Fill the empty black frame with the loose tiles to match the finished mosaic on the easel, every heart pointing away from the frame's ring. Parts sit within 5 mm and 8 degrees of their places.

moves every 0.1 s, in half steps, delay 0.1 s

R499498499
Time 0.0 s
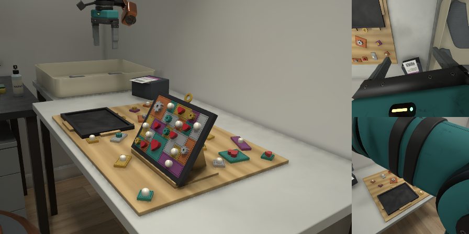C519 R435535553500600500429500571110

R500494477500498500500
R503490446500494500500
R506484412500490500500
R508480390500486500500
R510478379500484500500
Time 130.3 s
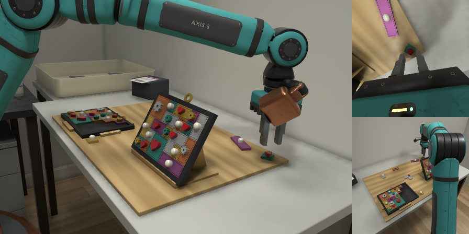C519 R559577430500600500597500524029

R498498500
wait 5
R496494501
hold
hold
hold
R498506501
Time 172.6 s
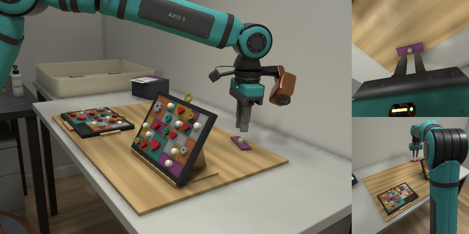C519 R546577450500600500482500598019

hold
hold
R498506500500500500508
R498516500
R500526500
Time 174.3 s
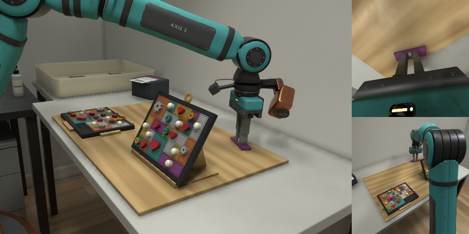C519 R546584450500600500482500598012

R498494500
R498478500
R494458501
R479444512500498500500
R461442525500496500500
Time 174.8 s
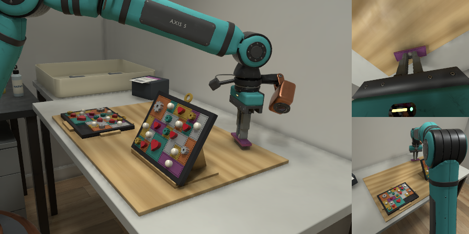C519 R545578451500600500481500598012

R435448541500492500500
R415456548500490500500
R401466552500490500500
R396474550500490500500
R392480545500488500500
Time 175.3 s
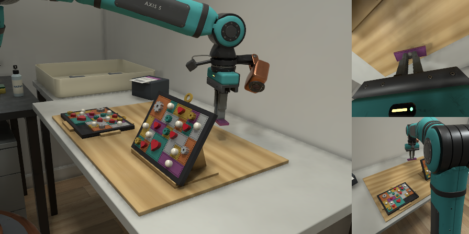C519 R526569461500600500474500597012

R390482541500488500500
R388484537502488501500
R386486532502490501500
R384488525502490501500
R383490521500488500500
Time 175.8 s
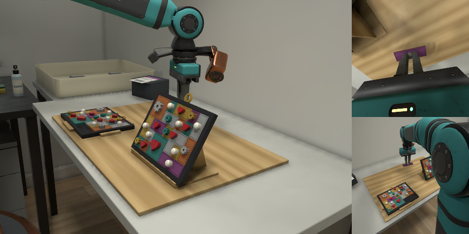C519 R500567470501600500465500594012

R381492517499488502500
R382494513499488502500
R382496508500490500500
R381498503500488500500
R380500498502488501500
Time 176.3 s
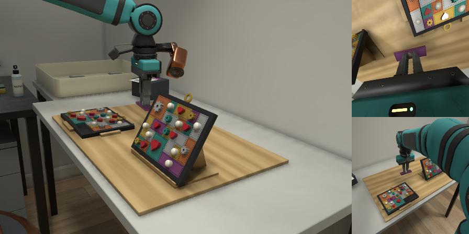C519 R473566472501600500457501590012

R381502495501488503500
R383506488502490501500
R385512482500490500500
R391518479500490500500
R403524477499490502500
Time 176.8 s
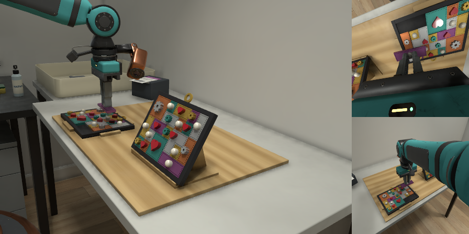C519 R446569470501600500449500586012

R426532480499492502500
R451536484
R475534491500498500500
R491528496
R497522498
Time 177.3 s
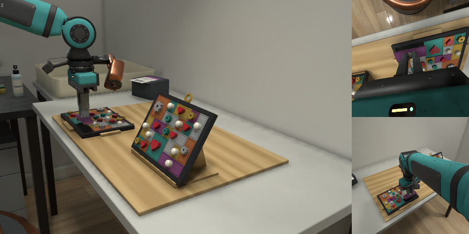C519 R435577467500600500445500584012

R498518499
R498512499
R498508499
R498504499
R498502499
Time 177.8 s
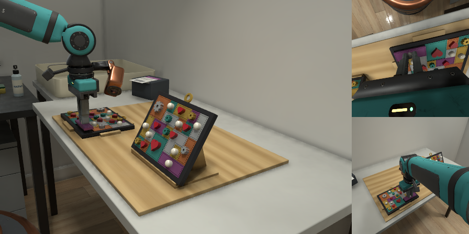C519 R435580467500600500445500584012

hold
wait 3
R500500500500498500500
R500504500
R500506500
R498506499
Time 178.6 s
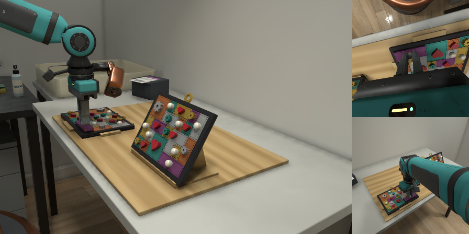C519 R435581467500600500445500583012

R498506499
R498506499
R498506499
R498504499
hold
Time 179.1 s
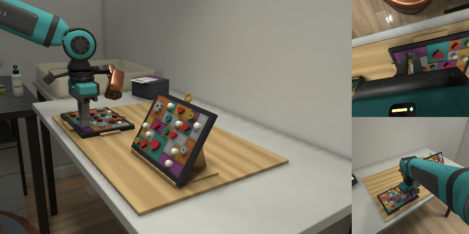C519 R435583467500600500445500583012

hold
hold
R498498499500500500510
R498498499500500500505
hold
hold
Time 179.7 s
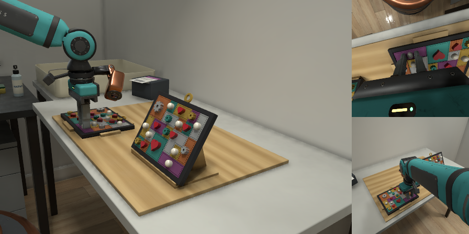C519 R435583467500600500445500583017

hold
hold
R498482499
R498466499
R498468499
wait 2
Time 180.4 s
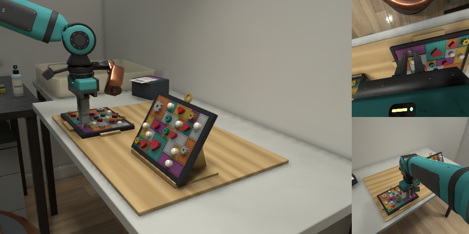C519 R435578467500600500445500583017

hold
hold
R498468499500500500540
R497440501500500500540
R489420509501500498540
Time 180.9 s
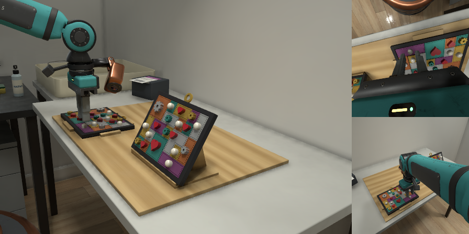C519 R435574467500600500445500583047

R477420521500500500540
R458418539500500500540
R445420550500500500525
R450426546
R466440530
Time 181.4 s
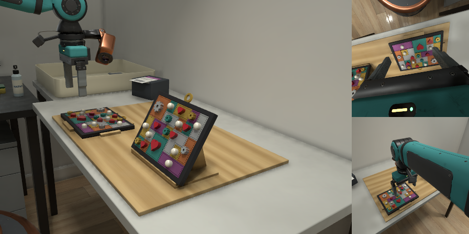C519 R426555475501600500445501583110

R484458513
R494474506
R497484501
hold
R499496497
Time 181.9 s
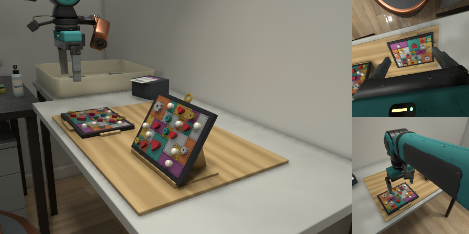C519 R424549477501600500445500583110

hold
hold
hold
hold
hold
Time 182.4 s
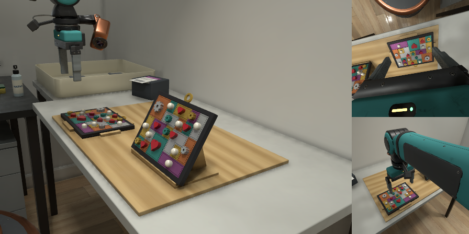C519 R424549477501600500445500583110

hold
hold
hold
hold
hold
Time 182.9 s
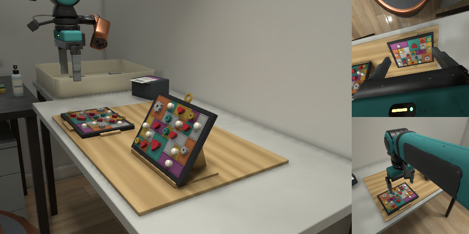C519 R424549477501600500445500583110

done
